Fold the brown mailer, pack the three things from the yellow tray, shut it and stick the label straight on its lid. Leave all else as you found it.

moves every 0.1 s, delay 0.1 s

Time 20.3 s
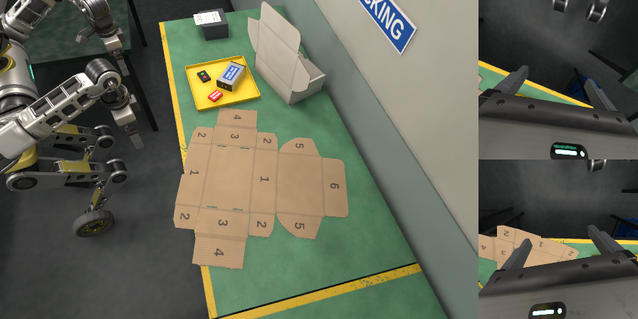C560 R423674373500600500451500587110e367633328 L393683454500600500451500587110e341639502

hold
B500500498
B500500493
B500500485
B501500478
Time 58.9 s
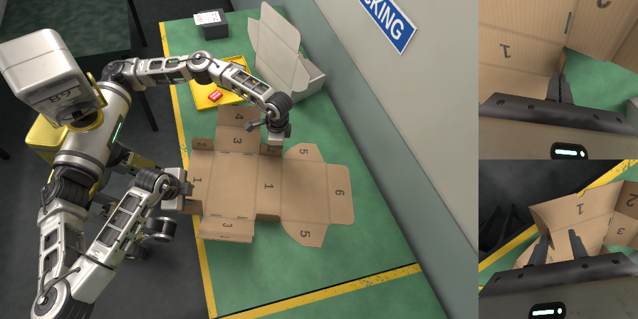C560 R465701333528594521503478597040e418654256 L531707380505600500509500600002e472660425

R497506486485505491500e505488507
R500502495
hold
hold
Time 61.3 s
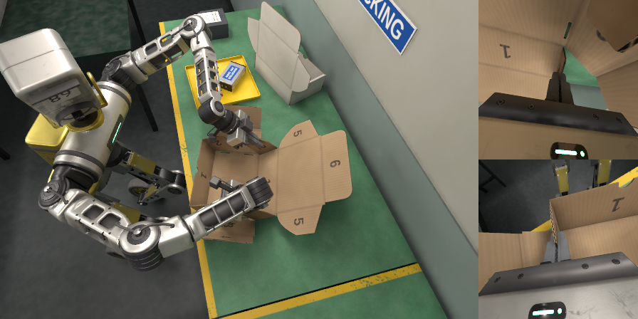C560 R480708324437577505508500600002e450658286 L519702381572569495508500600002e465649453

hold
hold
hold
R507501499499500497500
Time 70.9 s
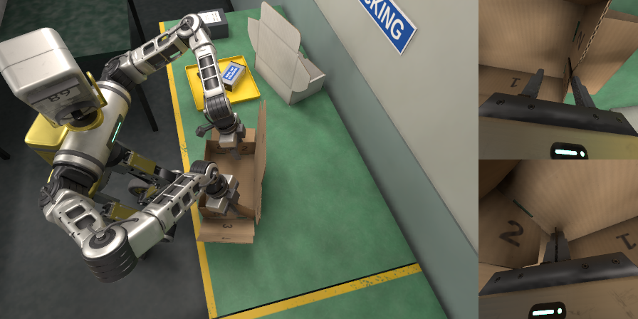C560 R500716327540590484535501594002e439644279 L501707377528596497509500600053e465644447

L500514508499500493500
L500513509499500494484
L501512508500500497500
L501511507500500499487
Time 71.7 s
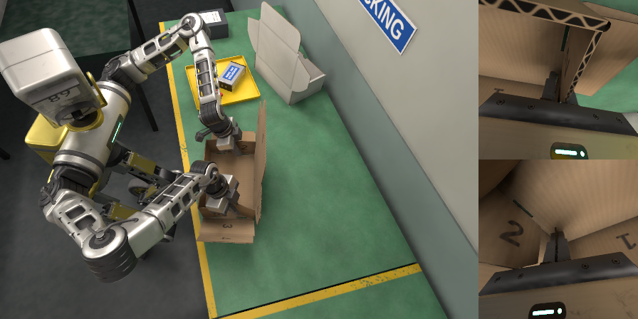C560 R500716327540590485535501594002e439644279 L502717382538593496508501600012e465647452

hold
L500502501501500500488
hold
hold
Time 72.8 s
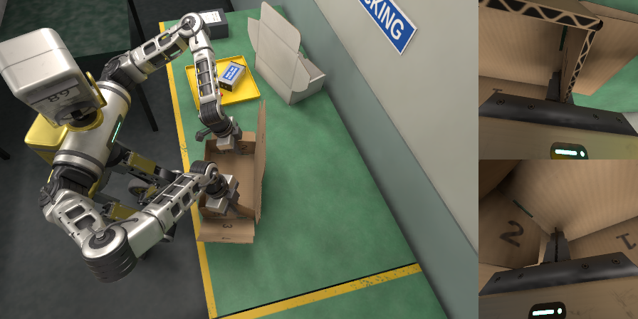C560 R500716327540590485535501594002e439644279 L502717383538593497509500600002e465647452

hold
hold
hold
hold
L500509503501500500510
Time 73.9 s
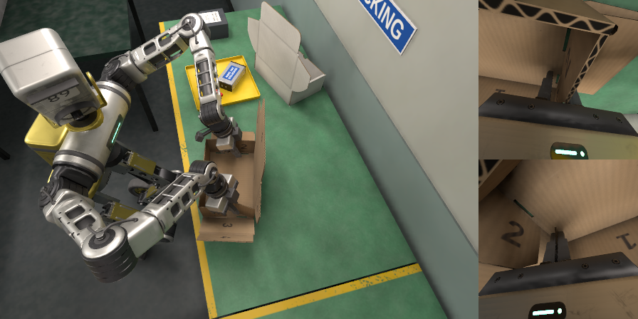C560 R500716327540590485534500594002e439644279 L501717382537593495509501600021e465647452

L500492501502499501503
L498473501502499506500
R502503497 L494457503501499512506
L492450504499500517500
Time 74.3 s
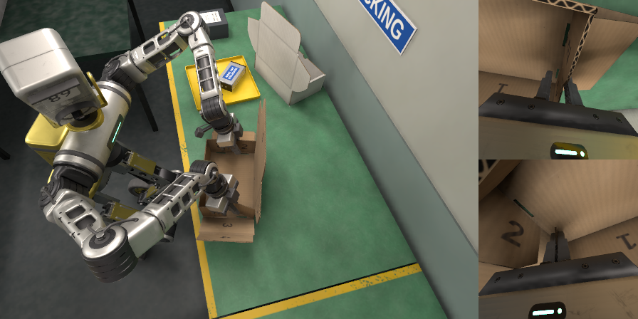C560 R500716327540590485535500594002e439644279 L500710383531595498508500600030e464645452

L493450506497501520510
L496451510493502517500
L499456514490502512500e492495514
L500474511493501506500
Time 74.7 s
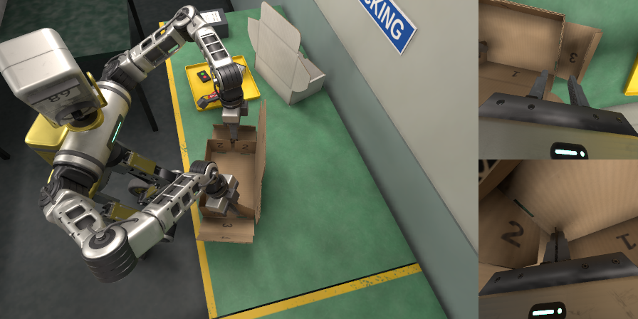C560 R500716327540590485535500594002e439644279 L498688386506599490509510599040e462642454

L500492503
hold
L501501500
L501501504499499500510
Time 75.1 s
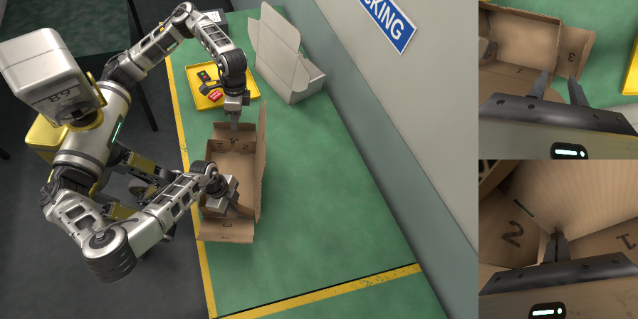C560 R500716327540590485535500594002e439644279 L498683388502599486509514599040e460641457

L503504520491499500500
L504507538483499500523
L505512544476499500500
L504519539473499501500
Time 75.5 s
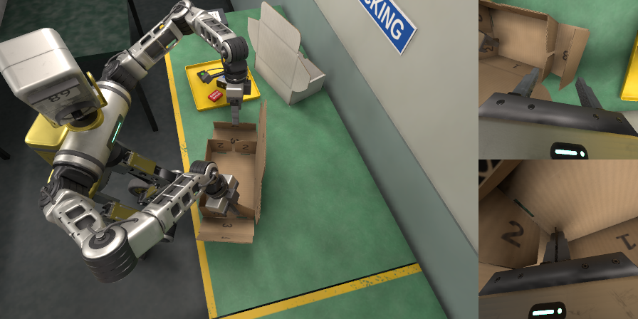C560 R500716327540590485535500594002e439644279 L499686400503595468508531595073e456647469

L502529527469501502500
L500538515467502502500e469544537
L500544506472501501500
L501544498478500501500
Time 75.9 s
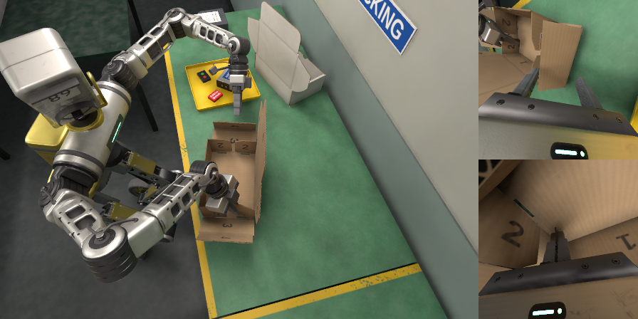C560 R500716327540590485535500594002e439644279 L500699410500570429507571570073e443666490

L500529487486500501500
L499511478493501500500
L499501473497501500500
L498500474498500500500
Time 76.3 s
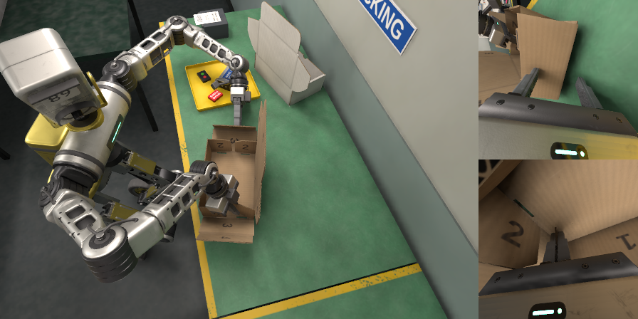C560 R500716327540590485535500594002e439644279 L499709403499556417507583555073e442675492

L499498477
L499495481500500499500
Re500501499 L500490486500500495500e504493497
L501487490500500492495e501492499
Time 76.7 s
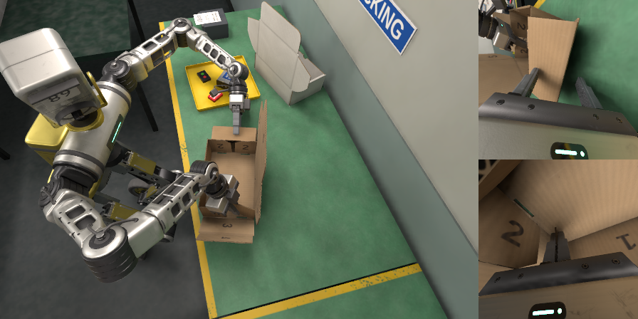C560 R500716327540590485535500594002e439644279 L499708394500554416508584554073e446676489

L501485491502500494500e502491498
L500486490504500498490e506488494
L501489488507499499500
L501491488509498499500
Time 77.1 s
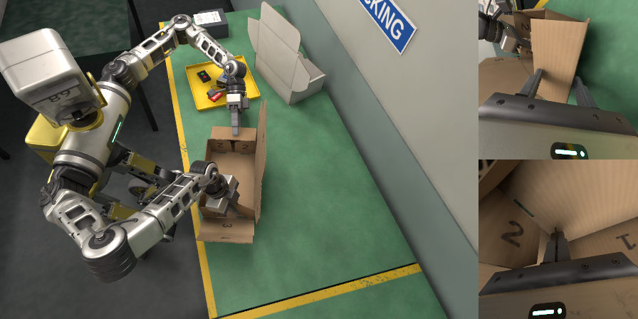C560 R500716327540590485535500594002e439644279 L499702390504558418514580558060e447671488

L501495492507499500500
hold
L500500500500500500500
L500500500
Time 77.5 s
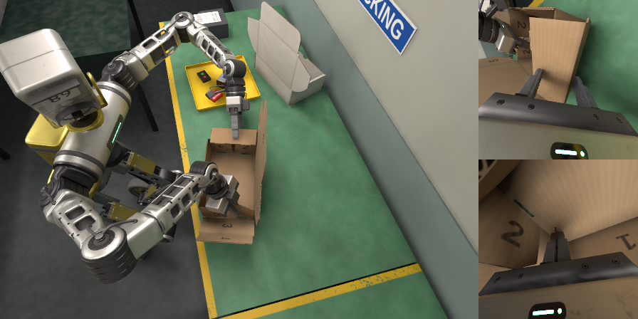C560 R500716327540590485535499594002e439644278 L499700387505564423513576564060e450666484

L500499499
L501497491504499500500
L501494481510499499500
L501496477516498499500
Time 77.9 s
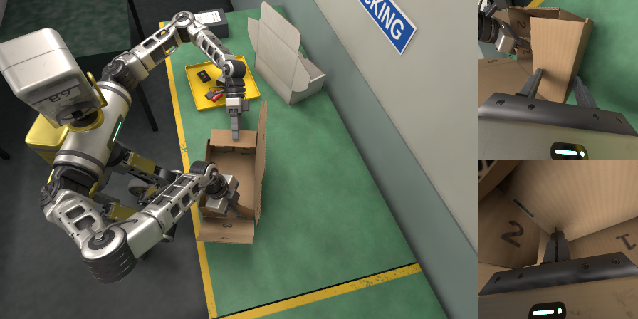C560 R500716327540590485535499594002e439644278 L499699384506567426513573567060e451665483

L501500479520497499500
L500503485523496497500
L500504492524496495500
L501505496524496495500e506467462
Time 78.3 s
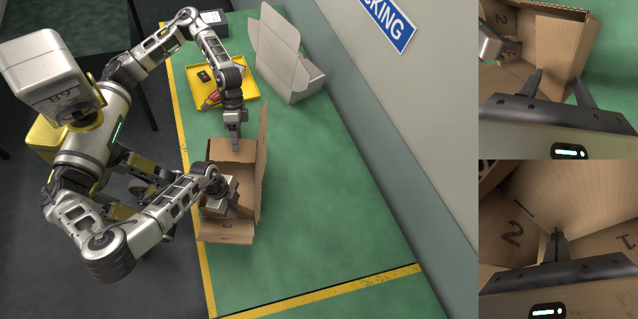C560 R500716327540590486536499593002e439644278 L499699377512587452511547588060e459652469

L501506497524496496500
L501508498523495495500
L501511498521495495500
L501513499515497494500
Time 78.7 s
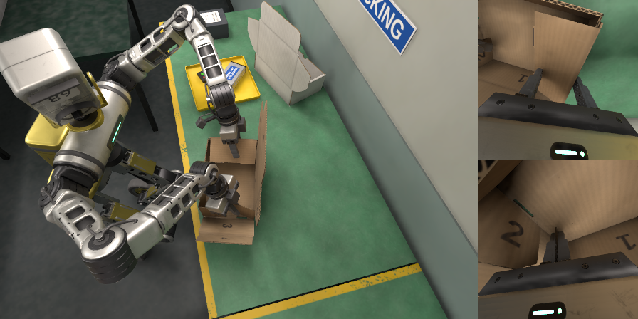C560 R500716327540590485536500593002e439644278 L500702376521597487507512599060e461640451

L501514501508498494493
L500517503503499494500
L499519503499501494487
L499518507499501494500
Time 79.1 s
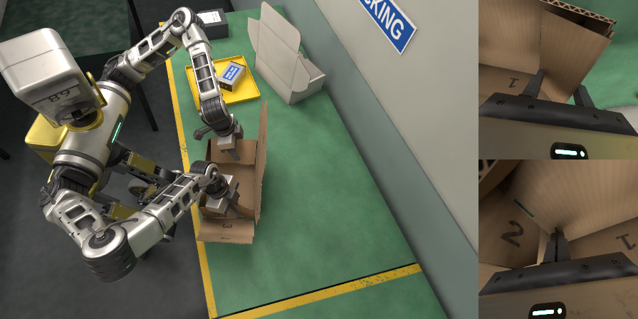C560 R500716326540590484536501593002e439644279 L500707378531595500504499600042e461637443

L499519507499500495484
L501515508499500497500
L499519506500500500490
L500520507500500501486e502504502
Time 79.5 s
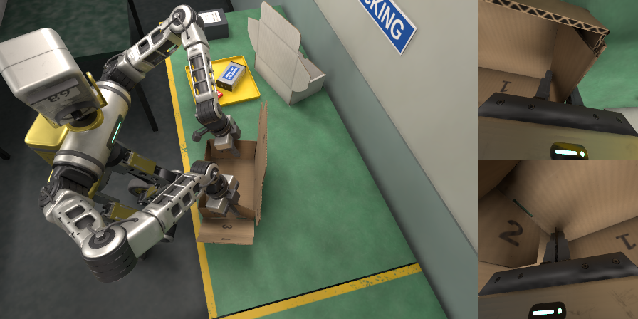C560 R500716326539591484536501593002e439644279 L500712381538592499505499600018e461637446

L500523505500500501500
hold
hold
hold
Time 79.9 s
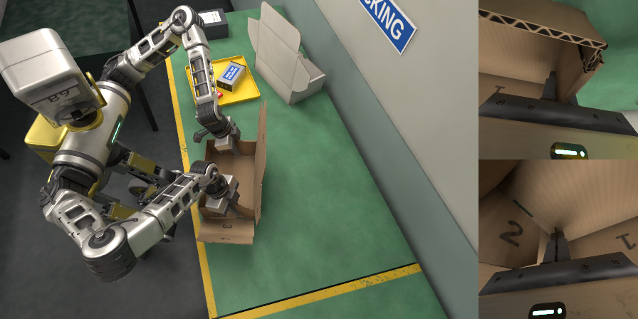C560 R500716326540590484536501593002e439644279 L500715382538592498505500600012e461637447

L500510501500500501494
L500510501500500501494
L500510501
L500513502
L500517504
hold
L500517504500501500504
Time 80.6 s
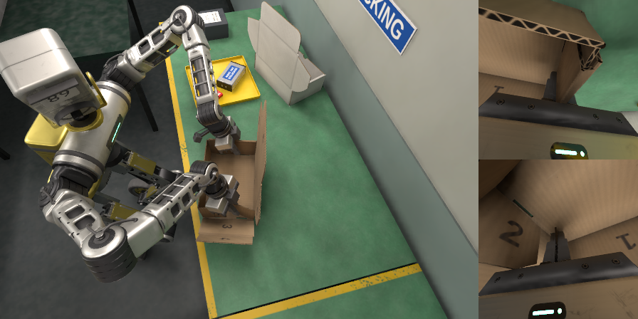C560 R500716326540590484536501593002e439644279 L500715382538593498504500600009e461638447

hold
hold
hold
L500517504500501500514
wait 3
